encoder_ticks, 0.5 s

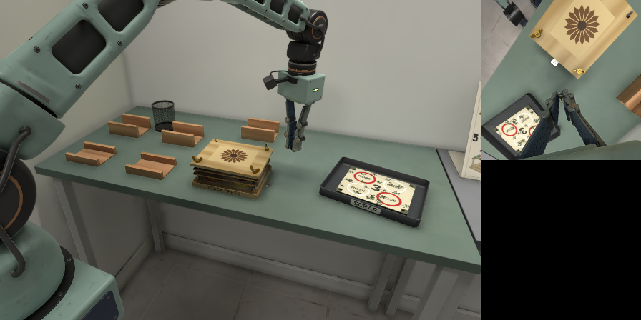R joints 6 53 -21 62 18 68 2, 642 -180 102, 0 0 -100, 47 88 0, 11. Torso joints 303. Base. Camera -83 -358 478, 79 36 -51, 42 -91 1
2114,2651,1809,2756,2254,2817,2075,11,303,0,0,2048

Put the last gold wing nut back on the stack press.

2041,2576,1853,2852,2204,2786,1959,0,302,0,0,2048
